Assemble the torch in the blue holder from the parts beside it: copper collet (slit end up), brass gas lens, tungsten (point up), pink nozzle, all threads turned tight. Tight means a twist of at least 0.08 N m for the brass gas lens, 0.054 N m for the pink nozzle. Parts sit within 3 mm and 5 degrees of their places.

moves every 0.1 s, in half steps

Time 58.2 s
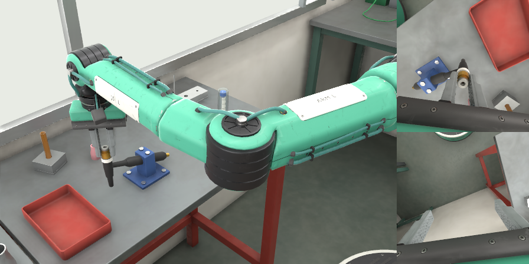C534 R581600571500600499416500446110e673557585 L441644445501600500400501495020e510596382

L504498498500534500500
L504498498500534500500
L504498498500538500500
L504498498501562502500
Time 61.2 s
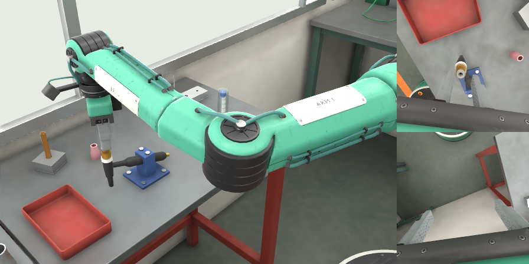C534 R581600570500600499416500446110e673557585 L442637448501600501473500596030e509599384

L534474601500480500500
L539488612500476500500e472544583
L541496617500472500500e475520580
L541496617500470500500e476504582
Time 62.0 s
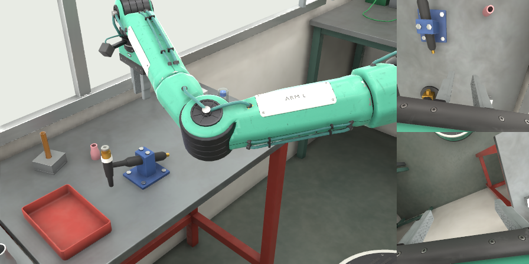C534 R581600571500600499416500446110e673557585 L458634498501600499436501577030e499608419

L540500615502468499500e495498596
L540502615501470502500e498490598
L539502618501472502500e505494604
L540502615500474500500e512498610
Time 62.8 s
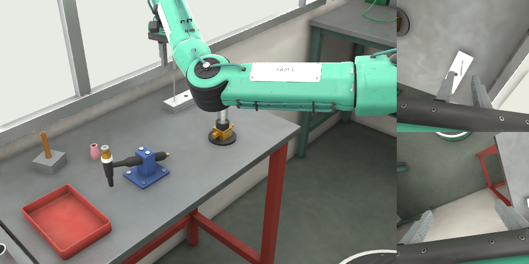C534 R581601571500600499416500446110e673557585 L473637545500600500413500550030e502607459

L507512512
hold
hold
hold
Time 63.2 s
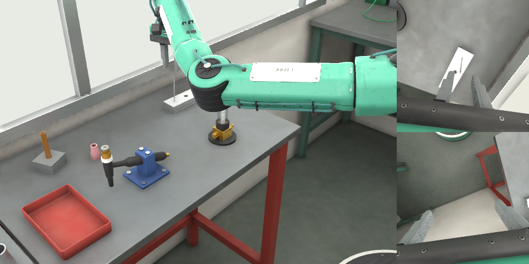C534 R581600570500600499416500446110e673557585 L473639546500600500413500549030e503608460

L510512498500500504500
L514528498499500507500
L510536498
L504536498501500502500
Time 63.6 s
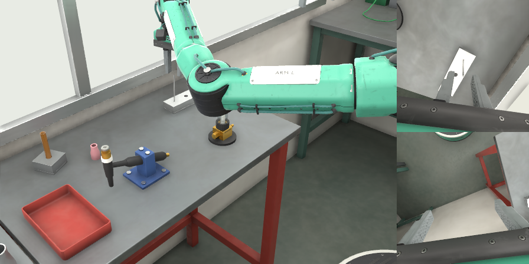C534 R581600571500600499416500446110e673557585 L475644546497600500413497549030e503611459

L501532497
L501522497
L502510499
hold
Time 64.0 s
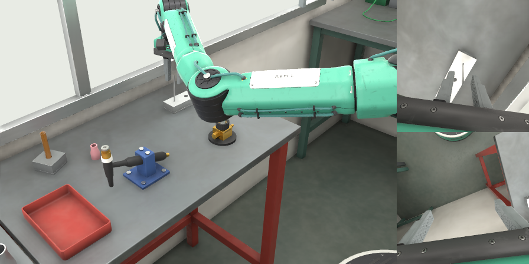C534 R581600570500600499416500446110e673557585 L474650546496600500413497549030e503613458

hold
hold
L504496498500500500470
hold
hold
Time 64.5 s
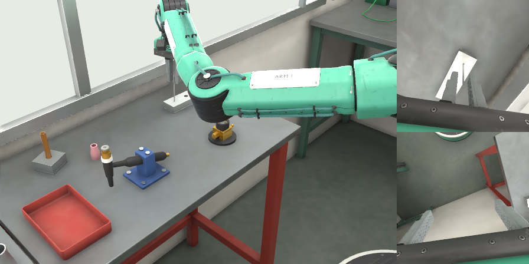C534 R581600571500600499416500446110e673557585 L475650546497600500413497549008e503613458

hold
hold
hold
L504486500
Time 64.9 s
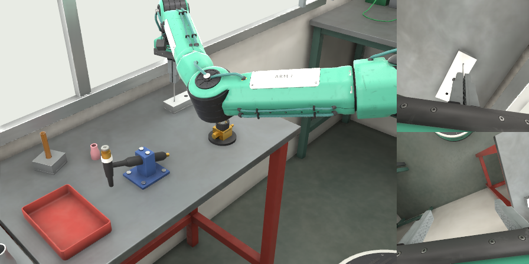C534 R581600571500600499416500446110e673557585 L475650546496600500413497549002e503613457

L504466500
L503444492500498500500
L500428480500492500500
L491422452500484500500e488464471
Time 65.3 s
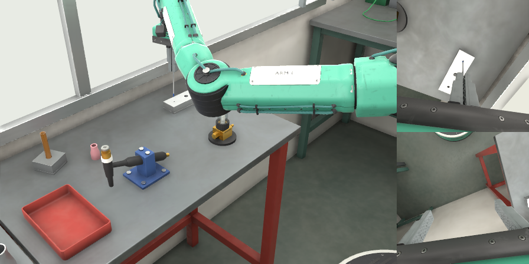C534 R581600571500600499416500446110e673557585 L474640544496600500412497547002e502610457

L478428416500472500500e480458437
L466442388502462499500e479462409
L461454377502456499500e483462399
L462464375501452497500e490472404
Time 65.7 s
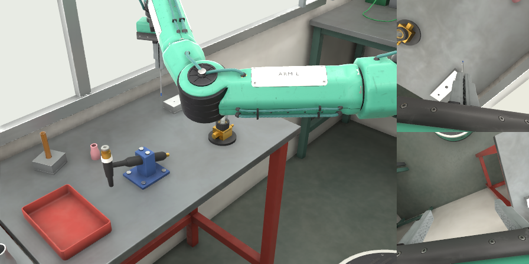C534 R581600570500600499416500446110e673557585 L466626519496600500402496517002e498601437

L463468377501450497500e498486408
L463470377499448498500e505490409
L461470373499446498500
L462470375501446497500
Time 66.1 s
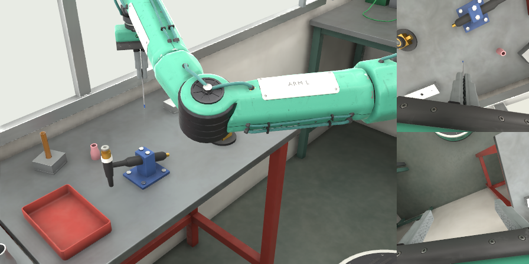C534 R581600571500600499416500446110e673557585 L457620491498600500403498477002e499598416

L462470375499448498500
L460470376500452500500
L460470376500454500500
L463474377499460498500
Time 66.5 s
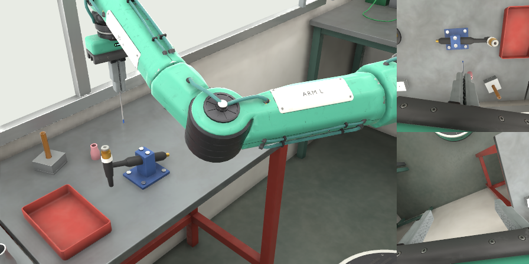C534 R581600570500600499416500446110e673557585 L448614464499600500417499444002e503596399

L465478380499466498500
L469488400500476500500
L482502436501488502500
L492508466
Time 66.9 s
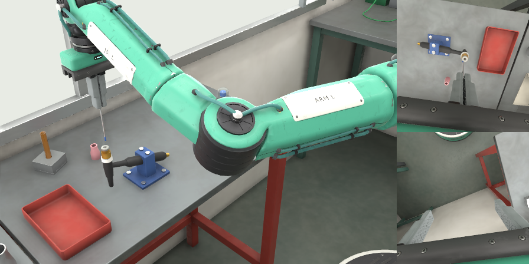C534 R581600570500600499416500446110e673557585 L442613446500600500427500432002e507594388

hold
hold
hold
hold
L502502499
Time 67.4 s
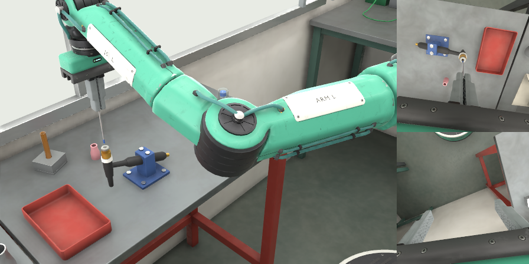C534 R581600571500600499416500446110e673557585 L441614445500600500427500432002e507594387

L502508499
L504510498
L504510498500498500500
L504510498
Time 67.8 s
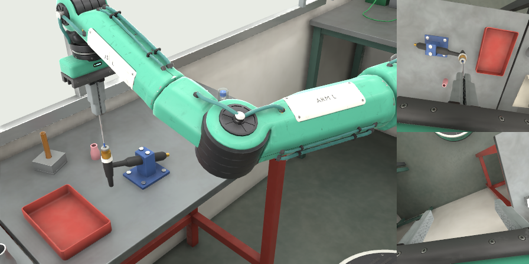C534 R581600570500600499416500446110e673557585 L441616445500600500427500431002e508594386

L504512500
L503518501
L502522499
L504526498
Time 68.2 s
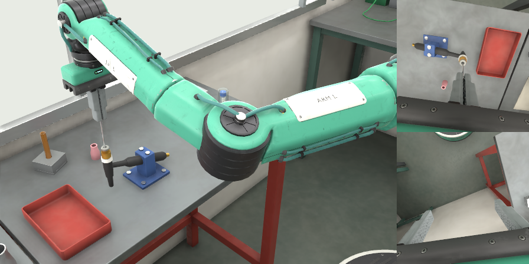C534 R581600571500600499416500446110e673557585 L441621445500600500427500431002e508594385

L504528498
L504528498
L504530500
L503530501
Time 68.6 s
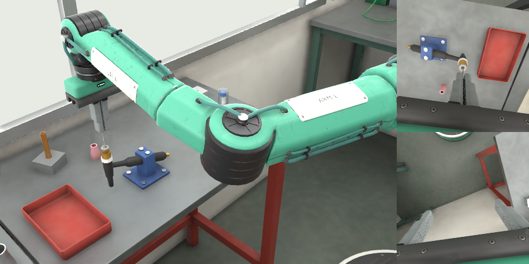C534 R581600570500600499416500446110e673557585 L441628445500600500427500431002e509594383

L502528499
L504528498
L504526498
L502520499
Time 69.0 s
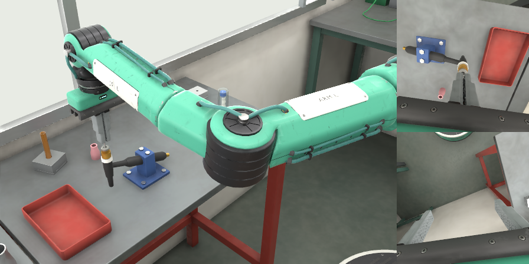C534 R581600570500600499416500446110e673557585 L441635445500600500427500431002e510594382

L502512499
hold
hold
hold
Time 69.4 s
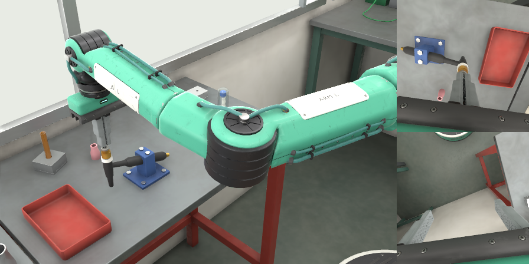C534 R581600571500600499416500446110e673557585 L441636445500600500427500431002e510594382

L504500498500500500540
L504500498500500500540
L502498499500500500535
L503496501
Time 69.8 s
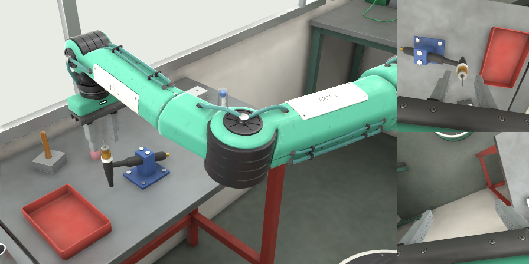C534 R581600570500600499416500446110e673557585 L441637445500600500427500431044e510594382

L504496500
hold
L504484498
L502462499
